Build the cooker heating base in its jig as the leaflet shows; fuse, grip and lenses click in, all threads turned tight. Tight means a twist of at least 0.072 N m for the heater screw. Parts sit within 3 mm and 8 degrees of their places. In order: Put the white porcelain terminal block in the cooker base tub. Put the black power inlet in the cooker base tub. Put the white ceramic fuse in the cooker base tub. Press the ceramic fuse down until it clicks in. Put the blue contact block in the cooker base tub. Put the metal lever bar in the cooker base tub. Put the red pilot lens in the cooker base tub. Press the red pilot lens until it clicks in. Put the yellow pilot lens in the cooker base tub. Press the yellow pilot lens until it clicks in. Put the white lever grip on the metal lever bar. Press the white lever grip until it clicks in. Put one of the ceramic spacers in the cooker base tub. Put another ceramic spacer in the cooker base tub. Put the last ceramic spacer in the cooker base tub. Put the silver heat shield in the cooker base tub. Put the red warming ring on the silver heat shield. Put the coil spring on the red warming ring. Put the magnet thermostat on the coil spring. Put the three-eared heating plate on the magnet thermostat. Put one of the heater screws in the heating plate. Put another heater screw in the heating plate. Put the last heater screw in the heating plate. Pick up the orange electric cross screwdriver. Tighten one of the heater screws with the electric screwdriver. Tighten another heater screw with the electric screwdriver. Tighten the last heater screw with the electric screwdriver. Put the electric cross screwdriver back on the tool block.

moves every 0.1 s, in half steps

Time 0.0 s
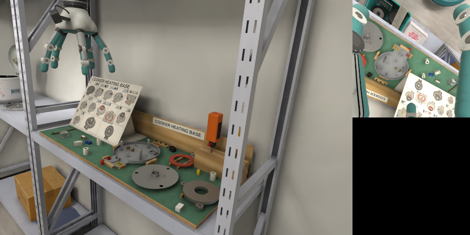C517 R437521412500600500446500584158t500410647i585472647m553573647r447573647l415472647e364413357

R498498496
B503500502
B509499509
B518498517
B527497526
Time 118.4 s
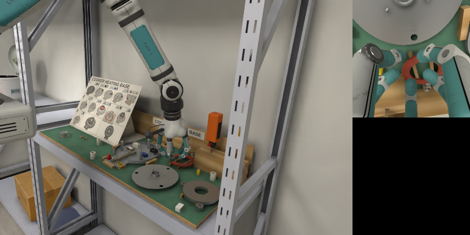C517 R512596440512598519530479593037t500474647i525492646m515522646r484521646l475492647e445457403

R591514470512536503500
R571518471510530500500
R549518476508524500500
R525510487504512500500
hold
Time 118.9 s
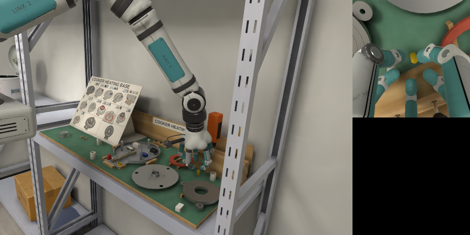C517 R530600434514596523552473581037t500474647i525492646m515522646r484521646l475492647e454466398

hold
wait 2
R498498498
hold
R496498500
hold
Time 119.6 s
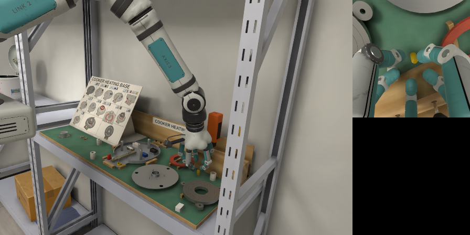C517 R529600434515596523552473581037t500474647i525492646m515522646r484521646l475492647e454465398

hold
hold
Rt500515500i498501500l509503500
Rt500525491
Rt500531480
Rt500532471
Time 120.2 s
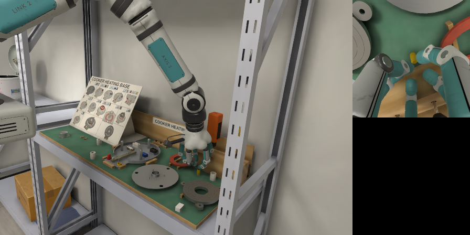C517 R529600434515596523552473581021t500498638i523493646m515522646r484521646l483494647e454465398

Rt500525474
Rt500519478
Rt500511484
Rt500505487
hold
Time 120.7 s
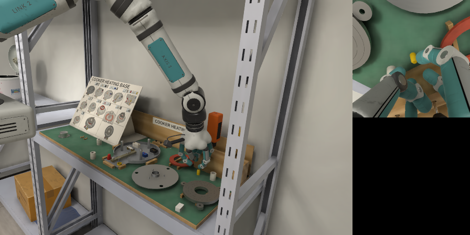C517 R529600434515596523552473581038t500528604i523493646m515522646r484521646l484495647e454465398

hold
Ri491503500l516505492
Ri482506490l518506488
Ri481506489l518506487
Ri482506488l516505486
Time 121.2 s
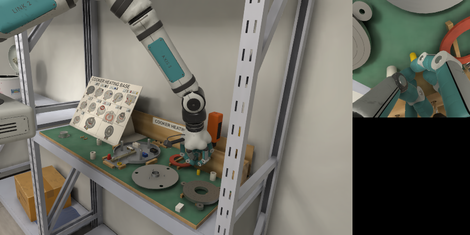C517 R529600434515596523552473581038t500528600i510497641m515522646r484521646l499500637e454465398

Ri483505487l516504485
Ri483504487l516503485
Ri483503487l516502485
Ri483502487
Ri483502487l516501485
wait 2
R500526500500502500500i493499495l507498495
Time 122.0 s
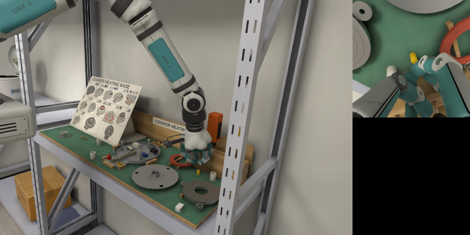C517 R529601434515596523552473581038t500528600i509501639m515522646r484521646l499504636e454465398

R502552502t500500498
R502554504
R502536502i493500495
R498518500
hold
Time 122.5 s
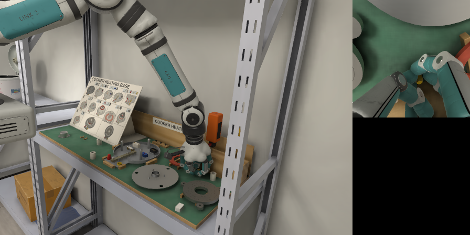C517 R530612435515596523552473581038t500528598i510499639m515522646r484521646l500503636e458473400

Rt500500501
Rt500500502
Rm498497501r502497501
Rm498497500r502497500
Rm498497500r502497500
Rt500500498m498497500r502497500
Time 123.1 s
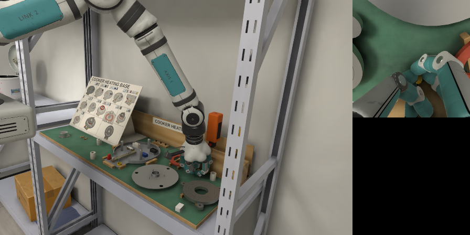C517 R530611435515596523552473581034t500528600i510499639m513519647r486519647l500503636e458473400

Rm498497500r502497500
Rm498497500r502497500
Rm498497500r502498500
Rm498497500r503498500
Rt500500501r504498500
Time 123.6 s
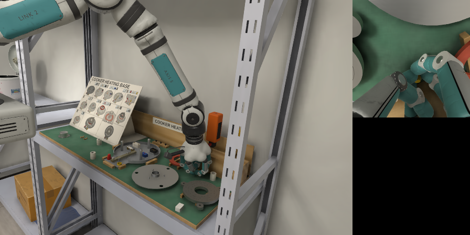C517 R530611435515596523552473581029t500528598i510499639m512516648r488516648l500502636e458473400

Rt500500502m497497500r504499500
Rm496497499r505498499
Rm495496498r506497498
Rm493495497r507496497
R498498498
R494486494
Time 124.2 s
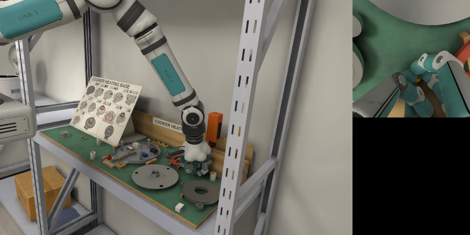C517 R530611434515596523552473581028t500528600i510498639m512514648r488515648l500502636e458473400

R488474489t500500499i493501496m498499499r503497498
R479480477m498500499r504497498
R469498469m497501499r506496497
R477512477m496501499r507496497
R490518492t500500501m494500498r508497497
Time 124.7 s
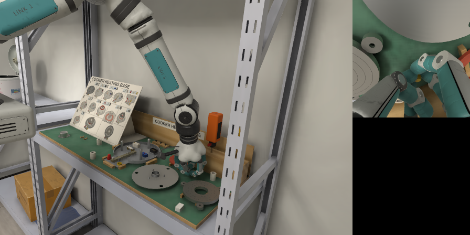C517 R525610429515596523552473581028t500528599i510498639m512516649r489513647l500502636e456468398

R498514498m493499498r509498497
hold
hold
hold
Rt500499499m502503500r498503500
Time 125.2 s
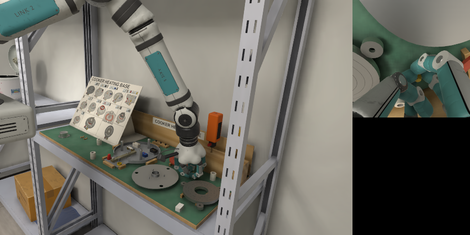C517 R525611429515596523552473581028t500528600i510498639m512517649r490513647l500502636e457469398

hold
Rt500500499m502503500
R498498500m502503500r498503500
Rm502503500r498503500
Rt500500501m502503500r498503500
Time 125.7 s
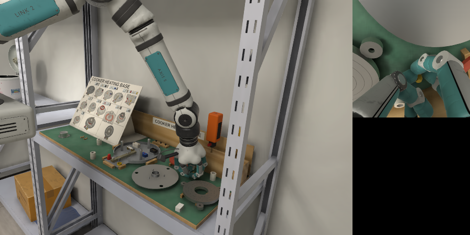C517 R525611429515596523552473581035t500528599i510498639m515522649r486517647l500502636e457470398

Rm502503500r498503500
Rm502503500r499503500
Rm502502500r499503500
Rt500500499m502502500r498503500
Rt500500498m502502500r498503500
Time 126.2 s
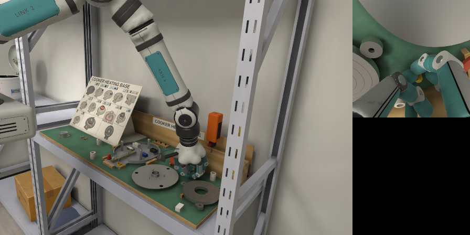C517 R525611429515596523552473581041t500528599i510498639m518525649r484521647l500502636e457470398

Rm502503499
Rt500500502i484504489m501501498r497504500l515503485
R498492500t500500502
R498484500i484503489
R498474498i484502488l516501484
R498466498
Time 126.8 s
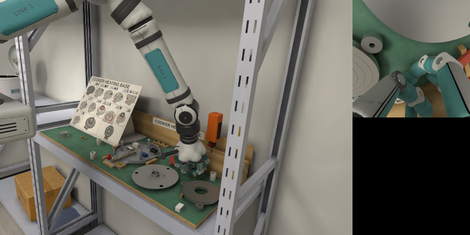C517 R525608429515596523552473581046t500528600i509500638m519527647r481526647l499504635e456468397

R498458498l516501485
R498454500
R498456500l516499485
R498462500i488506489l509498487
R498478500t500500501i488506489
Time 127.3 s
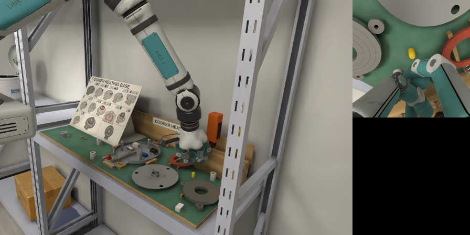C517 R525598429515596523552473581046t500528599i499498632m519527647r481526647l513508620e451461396

R498490498i488506489l506499489
R498498498i488505489l506499489
Rl506498489
R498500500500502502500t500488523i511497509m492488499r508489499l487493517
R502504506494516510500t500462546i521494516m491488500l472489529
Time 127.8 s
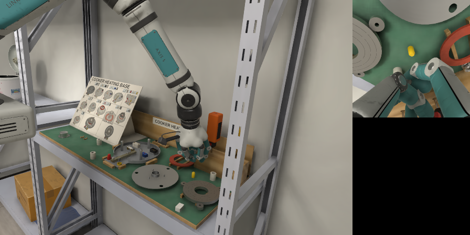C517 R525597429514596523553473580043t500528600i497500633m518525647r482524647l513507618e451461396

R505510512485530517500t500457545i520495513r507490499l473489525
R509514514481540519500t500467530i511500505l478493516
R509518514479542519500t500480512i504500501r502498500
R507514512479538515500l498500502
R504508508483530511500t500495502
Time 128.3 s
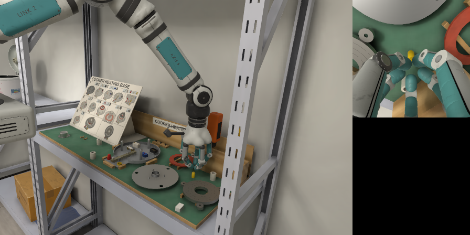C517 R527601433502600504579496561017t500486645i516494646m510515647r489515647l484495646e455470403

R500502502492516506500
Rt500498501
hold
R498498500t500499501
hold
hold
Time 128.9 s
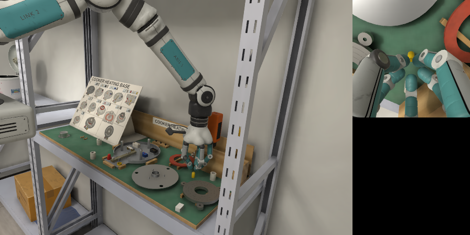C517 R527602433500600500583500555019t500483647i517494646m510515647r490514647l484495646e456472405

R498500500
R498500502
hold
hold
hold
R498508496500502500500
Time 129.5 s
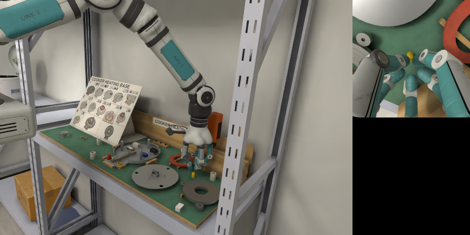C517 R527602433500600500583500555019t500483647i517494646m510515647r490514647l484495646e456472405

R496520494
R496526496
R498526498
R498522500
R500514500
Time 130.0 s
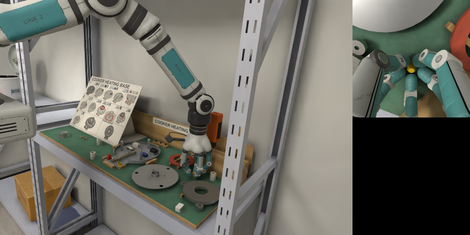C517 R527609433500600500584500554019t500483647i517494646m510515647r490514647l484495646e458476405

R498506500
hold
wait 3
Rt500502500i499501500m499498499r501498500l501500500
Rt500505500i496502500m497495499r503496500l504501500
Rt500505500m497495500r503496500
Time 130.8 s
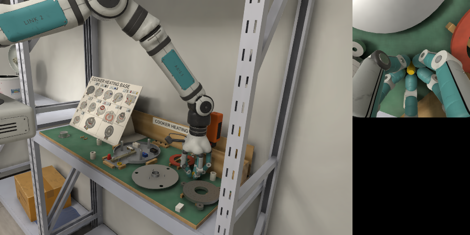C517 R527609433500600500584500554016t500485647i516495646m509513646r491513647l485495647e458477406

Rt500505500i496501500m497496500r503496500l505502500
Rt500505500i495501500m497496500r503495500l505502500
Rt500500499i495501500m500499500r501499500l505502500
Rt500502499i498501500m499498499r502498499l502501499
R498500498t500506497i495502496m496494496r504494495l506502496
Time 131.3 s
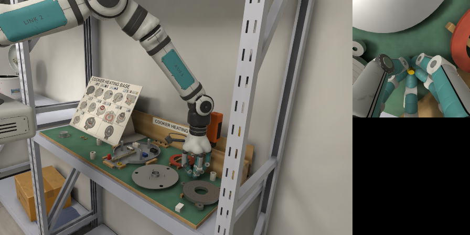C517 R527609433500600500584500554010t500487647i512496648m508510648r493511648l488496648e458477406

Rt500509495i491503493m493490493r507490493l510503493
Rt500508496
Ri491503495
Rm493492494
hold
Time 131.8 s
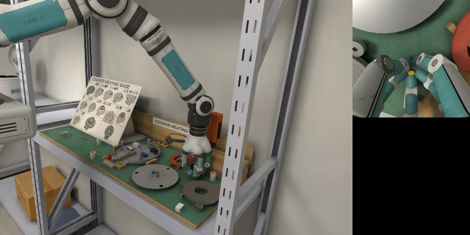C517 R527610433500600500584500554007t500489647i511496646m507509647r493510647l489497647e458477406

hold
R494478500500496500500
R484460501500490500500
R454454506500478498500
R419460512500466500500
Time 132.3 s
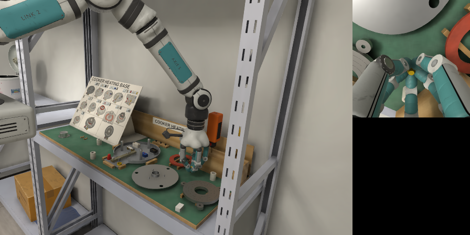C517 R523603433500600500579500561007t500489647i511496646m507510647r493510647l489497647e454470405

R397472515500460500500
R391484517500460500500
R389494515500462500500
R389498515500464502500
R389502515500464502500
